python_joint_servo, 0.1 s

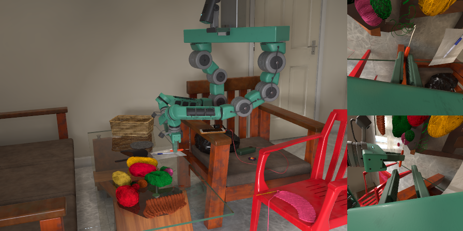R joints 29 -46 32 116 82 -112 25, 335 -223 182, 45 57 -69, -2 -76 -65, 31. L joints -40 8 42 45 151 117 143, 387 -146 101, -13 -13 -98, -62 -77 19, 9. Torso joints 71. Base. Camera 1787 1033 767, -74 -63 -24, -64 77 -3
right.servo_j([0.503, -0.796, 0.556, 2.028, 1.437, -1.957, 0.440])
right.gripper.move(0.031)
left.servo_j([-0.697, 0.132, 0.729, 0.789, 2.640, 2.051, 2.487])
left.gripper.move(0.009)
torso.move(0.071)
base.move(0.000, 0.000, 0.000)

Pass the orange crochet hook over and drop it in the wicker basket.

right.servo_j([0.499, -0.863, 0.517, 2.069, 1.458, -1.812, 0.444])
left.servo_j([-0.630, 0.148, 0.776, 0.759, 2.686, 2.185, 2.257])
left.gripper.move(0.000)
